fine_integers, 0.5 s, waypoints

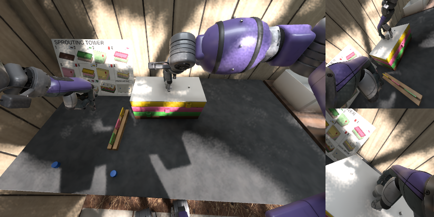R 557 -123 162, 5 -1 -100, 99 -11 5, 48, tips 15 14 125, 24 77 125, 6 77 125, -10 41 66. L 450 172 191, -1 3 -100, -74 67 3, 0, tips 21 -44 80, 18 -47 124, 6 -44 74, -10 -41 67. Base. Camera 170 -16 479, 61 -13 -78, -21 -98 0
55741,-12315,16160,23111,20679,550,4807,1484,1403,12480,2418,7703,12498,634,7718,12503,-1014,4052,6592,45013,17242,19098,-12729,28710,476,0,2079,-4428,8009,1781,-4667,12419,595,-4392,7392,-1031,-4054,6667,0,0,0

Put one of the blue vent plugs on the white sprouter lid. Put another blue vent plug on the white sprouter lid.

55299,-12254,20490,21976,22336,-32,4639,1451,1528,12474,2416,7687,12497,630,7725,12499,-1016,4052,6602,45002,17244,19105,-12728,28708,475,0,2077,-4439,7992,1764,-4764,12487,593,-4392,7383,-1033,-4026,6675,1,-2,0
